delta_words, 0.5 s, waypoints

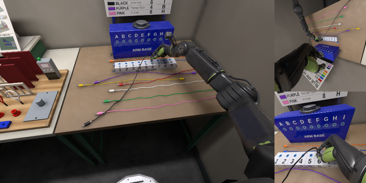R 95 427 654, -69 72 12, 12 -4 99, 2, tips 15 35 124, 16 58 126, 7 45 62, -10 43 56, -22 42 51. L -247 21 499, -12 60 79, -80 -54 28, 14, tips 15 -26 125, 15 -67 125, 6 -44 75, -10 -40 66, -21 -39 59. Base. Head -8 49. Camera 504, 0 75 66, 100 0 0

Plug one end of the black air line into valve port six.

R down 6 near 2 tipnear 1 close 2t503523491i504478491m500500500r500500500l501500500 L right 0 ccw 1 open 1t500500500i500500501m500500499r500500500l500500500 B500500500
